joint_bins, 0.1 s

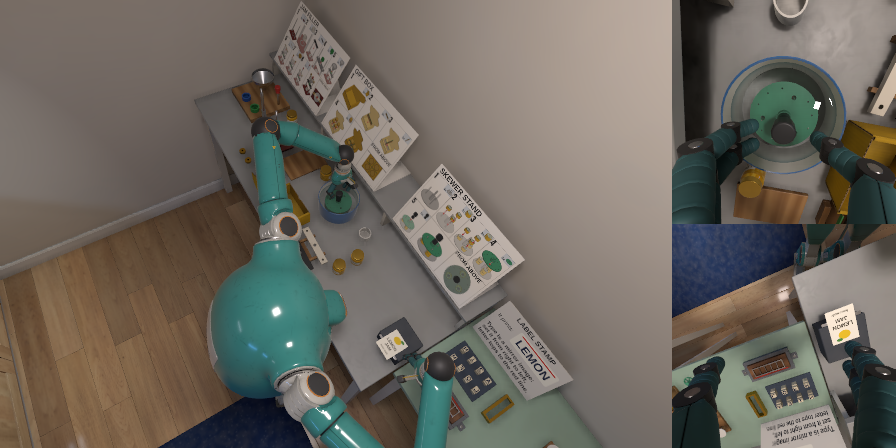R joints 71 76 -35 126 101 -106 -22, 360 -252 1032, 1 0 -100, 0 100 0, 126, tips 0 -75 146, 12 74 147, -12 74 147. L joints 72 116 -86 113 -78 61 -141, 312 520 907, 1 0 -100, -89 -46 -1, 55, tips 0 37 145, 12 -35 146, -12 -35 147. Torso joints 469. Base. Camera 0 -359 2280, 17 46 -87, 97 -21 7

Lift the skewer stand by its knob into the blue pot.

128 128 128 128 128 128 128 255 128 128 128 128 128 128 128 128 128 135 135 133 132 132 139 128 141 128 128 128 128 128 128 128 128 128 128 128 128 128
